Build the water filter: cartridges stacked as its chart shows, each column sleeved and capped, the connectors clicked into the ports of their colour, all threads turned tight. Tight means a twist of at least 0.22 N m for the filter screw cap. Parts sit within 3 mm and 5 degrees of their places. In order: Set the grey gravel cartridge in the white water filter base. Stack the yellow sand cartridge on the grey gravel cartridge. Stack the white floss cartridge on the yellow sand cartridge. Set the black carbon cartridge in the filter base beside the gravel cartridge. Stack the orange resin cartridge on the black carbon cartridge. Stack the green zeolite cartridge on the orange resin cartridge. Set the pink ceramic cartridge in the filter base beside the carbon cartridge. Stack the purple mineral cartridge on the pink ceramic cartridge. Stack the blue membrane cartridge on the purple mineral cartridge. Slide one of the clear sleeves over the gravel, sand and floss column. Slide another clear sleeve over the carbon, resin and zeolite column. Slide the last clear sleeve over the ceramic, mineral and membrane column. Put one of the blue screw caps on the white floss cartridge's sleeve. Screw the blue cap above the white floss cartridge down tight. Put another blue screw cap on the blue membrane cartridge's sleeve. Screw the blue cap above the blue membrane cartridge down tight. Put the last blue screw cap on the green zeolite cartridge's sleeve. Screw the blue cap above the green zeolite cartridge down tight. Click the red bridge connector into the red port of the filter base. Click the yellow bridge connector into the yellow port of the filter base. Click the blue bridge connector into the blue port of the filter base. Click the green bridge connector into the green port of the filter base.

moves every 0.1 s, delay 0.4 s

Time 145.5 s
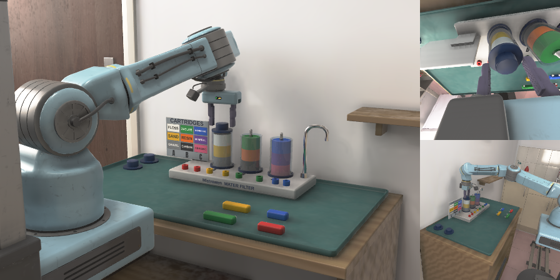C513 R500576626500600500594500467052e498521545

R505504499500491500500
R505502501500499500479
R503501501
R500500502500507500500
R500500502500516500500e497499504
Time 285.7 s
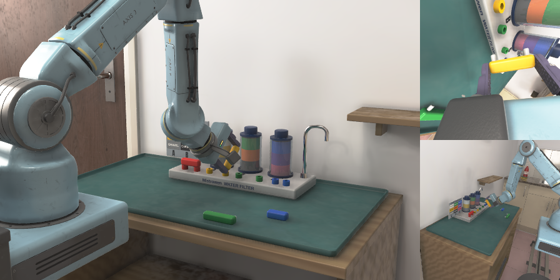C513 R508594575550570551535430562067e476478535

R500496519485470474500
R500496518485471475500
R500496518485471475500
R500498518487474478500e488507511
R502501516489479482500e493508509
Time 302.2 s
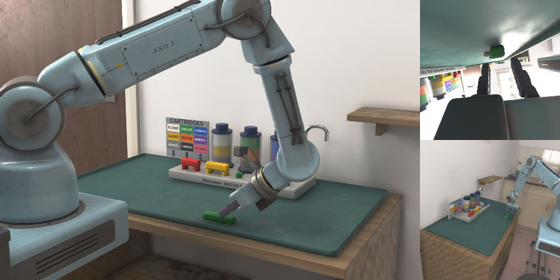C513 R509606536434564538450500414034e511499502

R497504503500501500500
R494508506500502501500
R490510507500502501500
R490510506
R491507502
R494503498
hold
R499500499
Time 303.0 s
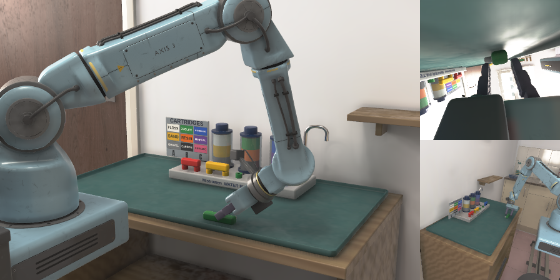C513 R506609538434564540448500415034e512501503

R500500500500500500477
R500500499
hold
hold
hold
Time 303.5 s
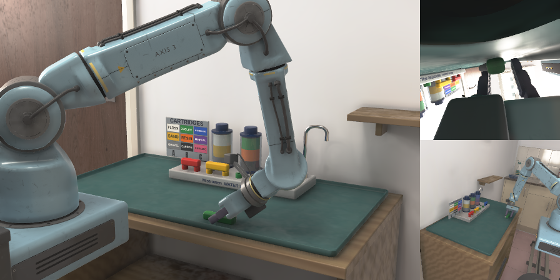C513 R503611538434564540448500415034e512501504

hold
hold
hold
R500493500
R500485501500500499500
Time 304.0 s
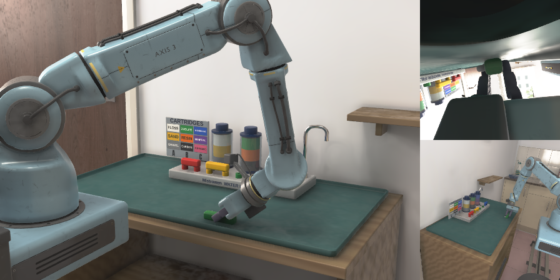C513 R503611537434564540448500415019e512501503

R501477502500498495500
R504475505499494489500
R508482510499489479500
R512494515499485471500
R515500517499483467500
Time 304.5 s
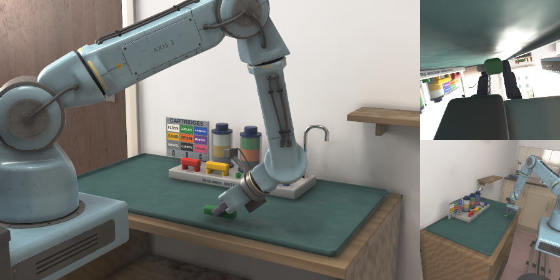C513 R503607538435565540448500415019e511498503

R517501518499482464500
R516501518499483464500
R517500519499482464500
R516499518499483466500
R516499518499484467500
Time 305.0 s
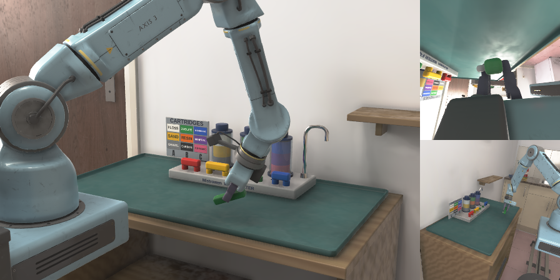C513 R509601544464590526475518405019e498483511

R515499517499484467500
R515498518499484467500e490504517
R514498517499485469500e488508525
R512501518500486471500e490513529
R509505514500489477500
